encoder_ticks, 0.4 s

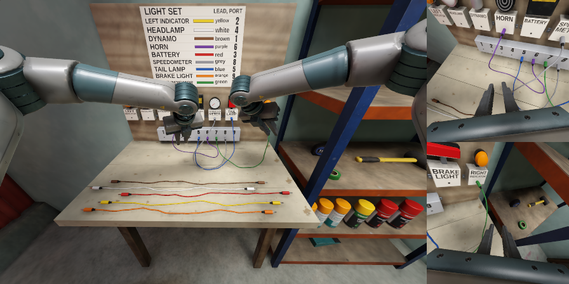R joints 128 21 -122 98 -93 98 -81, 678 -249 178, 35 -62 -70, -62 -72 32, 22. L joints 121 24 -110 107 -99 84 -75, 678 132 137, 53 23 -82, 41 -91 1, 23. Torso joints 519. Base. Camera 146 0 448, 86 -1 -51, -1 -100 0
3502,2282,660,3168,986,3161,1129,22,3424,2321,801,3263,917,3007,1197,23,519,0,0,2048

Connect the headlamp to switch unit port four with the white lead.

3484,2245,678,3197,1102,3217,1441,22,3441,2422,750,3318,937,3102,1359,23,519,0,0,2048
